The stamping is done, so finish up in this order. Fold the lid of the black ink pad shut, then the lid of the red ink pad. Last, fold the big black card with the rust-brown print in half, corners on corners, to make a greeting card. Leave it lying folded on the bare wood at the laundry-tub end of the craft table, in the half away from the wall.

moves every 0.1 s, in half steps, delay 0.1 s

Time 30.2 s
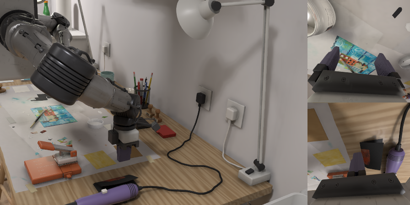C520 R484634476500600500551500414000e456548410 L409634606500600500581500442094e380562679

hold
hold
R505524490500502500500
R511548479
R510554482
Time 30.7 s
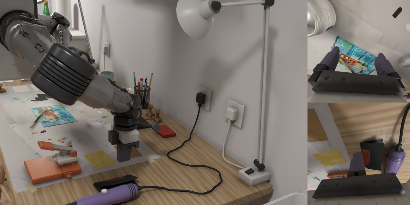C520 R484635476500600500551500414000e457548411 L409634606500600500581500442094e380562679

R505546490
R501540497
R500534500
R500522500
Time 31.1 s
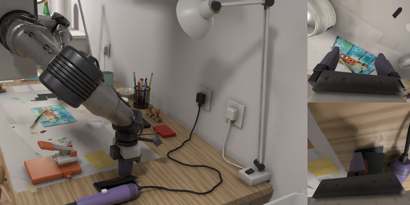C520 R486646473500600500550500414000e460550413 L409634606500600500581500442094e380562679

R500504500
R496482498
R490460495
R469462481
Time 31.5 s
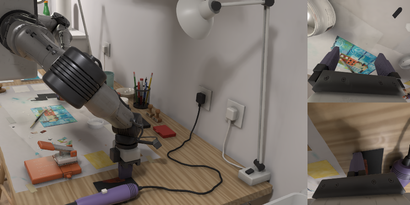C520 R485645473500600500550500414000e459549412 L409634607500600500581500442094e380562679

R448480469
R433496462e439484467 Le498500501
R431502461
R446512470
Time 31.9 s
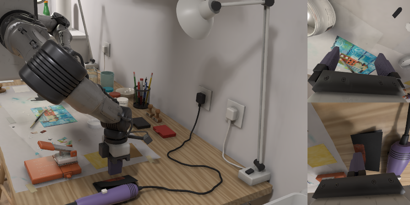C520 R476641467500600500550500414000e450546407 L409634606500600500581500442094e380562679

R464522480
R486532492
R496536498
R500526500
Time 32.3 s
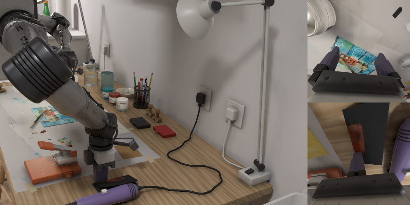C520 R468646463500600500550500414000e448546406 L408634606500600500581500442094e380562679

hold
hold
hold
hold
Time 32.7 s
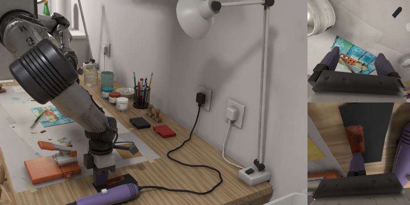C520 R468647463500600500550500414000e448546406 L409634606500600500581500442094e380562679

R500476504
R503446512500502500540
R509434532500500500540
R517442553500500500540
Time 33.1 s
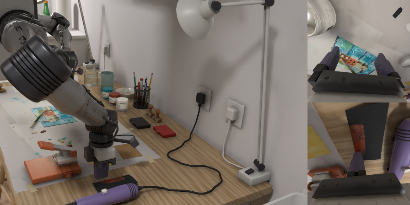C520 R469639466500600500550500413000e445544404 L408634606500600500581500442094e380562679

R526450571500500500540
R527458577500500500540
R526460578500500500540
R525462577500500500540
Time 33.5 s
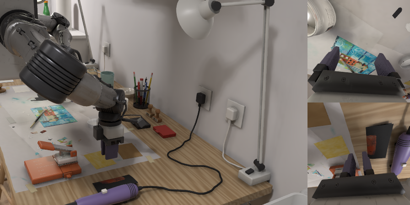C520 R474629481500600500550500413030e455547410 L408634606500600500581500442094e380562679

R526462578500500500540
R523464573501500502540
R514476545501500502540
R505492516500500500537
